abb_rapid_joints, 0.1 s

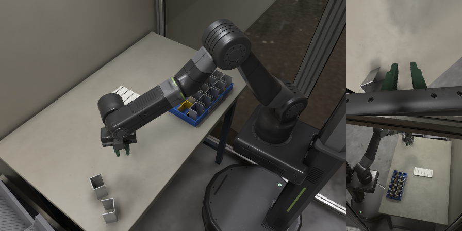R joints -57 50 63 0 67 103, 447 475 120, 0 0 -100, -72 -69 0, 24. Torso joints 484. Base. Camera -22 839 960, 38 -54 -75, -82 -57 0
MoveAbsJ [-56.9,49.8,63.1,0.1,67.3,103.2], vmax, fine, tool0;
g_MoveTo 23.6;
Set_torso [484.2];
Set_base [0.0,0.0,0.0];

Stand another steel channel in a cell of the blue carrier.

MoveAbsJ [-59.2,57.0,49.1,-0.2,73.6,97.0], vmax, fine, tool0;
Set_base [-0.1,-0.1,0.0];
